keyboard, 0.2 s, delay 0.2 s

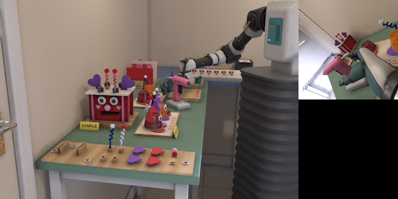R 125 343 1472, 14 7 -99, -99 -3 -15, 87, tips 15 -6 125, 21 95 127, 4 97 125, -12 96 122, -28 98 105. Base. Camera 434, 0 27 96, 100 0 0

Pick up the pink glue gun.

> d3 f2 s24 x10 thumb 0 4 0 index 0 -2 0 middle 0 -1 0 ring 0 -2 0
